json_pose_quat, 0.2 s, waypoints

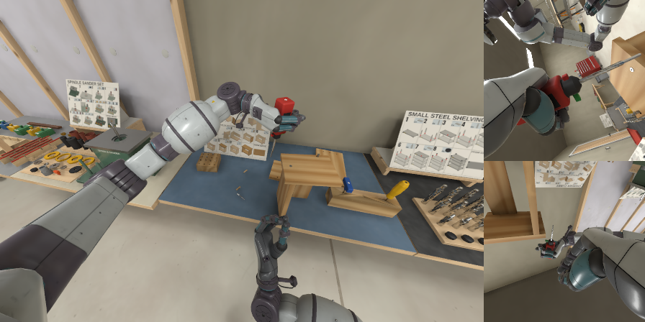R 452 -44 1009, 21 -31 93, 75 66 5, 0, tips 21 50 152, 31 64 155, 6 62 154. L 703 -64 1203, 30 -95 -10, 95 31 -8, 0, tips 13 -56 141, 27 -38 131, 8 -43 97. Base. Head 13 41. Camera 203 19 1442, 74 17 -66, 22 -98 0
{"right": {"position": [0.452, -0.044, 1.009], "rotation": [0.896, 0.103, 0.163, -0.400], "gripper": 0.000, "thumb": [0.021, 0.050, 0.152], "index": [0.031, 0.064, 0.155], "middle": [0.006, 0.062, 0.154]}, "left": {"position": [0.703, -0.064, 1.203], "rotation": [0.524, 0.412, 0.618, -0.417], "gripper": 0.000, "thumb": [0.013, -0.056, 0.141], "index": [0.027, -0.038, 0.131], "middle": [0.008, -0.043, 0.097]}, "base": [0.000, 0.000, 0.000], "head": [0.222, 0.714]}

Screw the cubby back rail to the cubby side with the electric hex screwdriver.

{"right": {"position": [0.451, -0.044, 1.010], "rotation": [0.896, 0.105, 0.161, -0.400], "thumb": [0.021, 0.051, 0.151], "index": [0.030, 0.063, 0.155], "middle": [0.006, 0.064, 0.154]}, "left": {"position": [0.703, -0.065, 1.204], "rotation": [0.522, 0.414, 0.619, -0.415], "thumb": [0.018, -0.076, 0.132], "index": [0.027, -0.035, 0.128], "middle": [0.009, -0.039, 0.093]}}
